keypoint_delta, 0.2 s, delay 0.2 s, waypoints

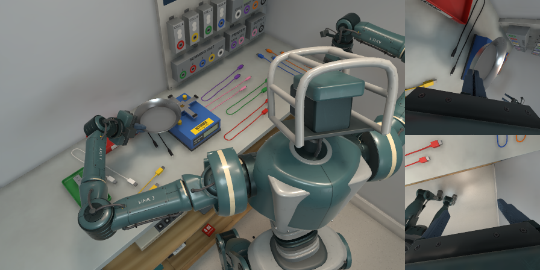R 482 794 987, 1 100 -1, 73 0 69, 110. L -240 856 773, 47 67 58, 42 -74 52, 2. Base. Camera 1003, -2 76 65, 100 2 0

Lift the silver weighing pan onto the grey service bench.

R501499500 L412540480537503455535497465 B500500500
